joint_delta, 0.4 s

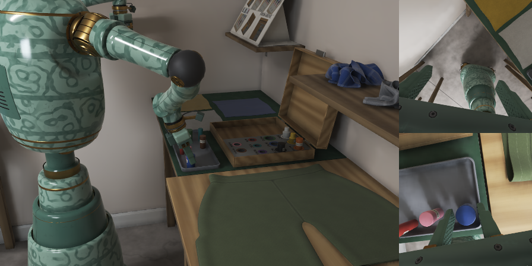R joints 56 79 -105 132 41 -75 129, 285 -371 42, 30 -18 -94, -50 -87 0, 39. L joints 100 48 -82 95 139 -127 92, 492 269 339, 0 0 -100, 0 -100 0, 110. Torso joints 384. Base. Camera -556 -1243 630, 66 65 -38, 70 -72 -1

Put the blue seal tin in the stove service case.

R500502500500500501499494 B500500500
